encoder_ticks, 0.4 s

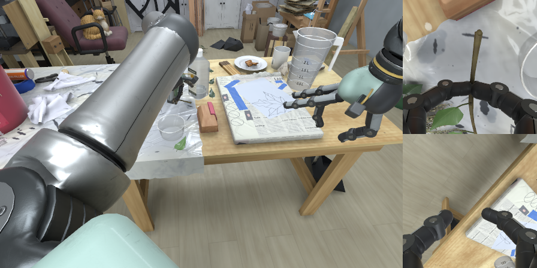R joints 129 6 -112 81 -64 39 82, 565 52 282, 6 20 -98, 0 98 20, 35, tips 0 -30 145, 23 102 129, 0 22 146, -23 102 129. L joints 103 15 114 54 69 18 -144, 623 590 88, 16 5 -99, -94 -30 -16, 0, tips 0 10 129, 23 -94 136, 0 -4 131, -23 -91 138. Torso joints 665. Camera 120 54 595, 56 46 -70, 63 -77 0
3511,2119,773,2975,1321,2495,2980,35,0,-30,145,23,102,129,0,22,146,-23,102,129,3221,2214,3343,2660,2834,2256,412,0,0,10,129,23,-94,136,0,-4,131,-23,-91,138,665

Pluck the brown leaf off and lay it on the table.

3460,2192,831,3044,1399,2398,3031,35,0,-28,145,23,103,129,0,25,146,-23,103,129,3298,2206,3364,2720,2827,2316,540,1,0,1,123,23,-89,139,0,10,121,-23,-90,138,666
